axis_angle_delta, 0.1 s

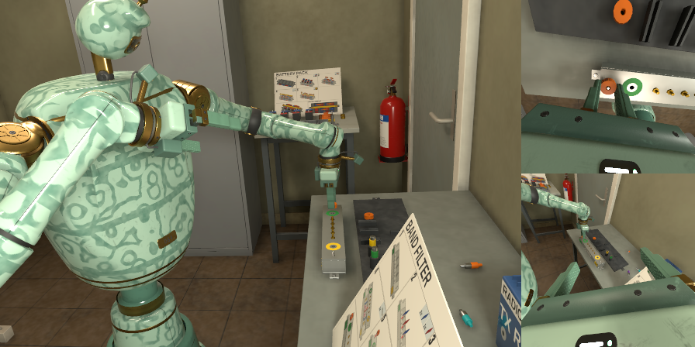R 378 -51 1276, 24 90 -36, 90 -8 42, 110. L 341 498 910, 1 0 -100, 32 -95 0, 25. Camera 879 -628 1469, -54 77 -34, 83 54 -10

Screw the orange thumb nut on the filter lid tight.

right position: 0.0 0.0 0.0
left position: -0.1 0.0 0.0; rotation: 0.58 0.44 -0.69 0.7; gripper: 4.0
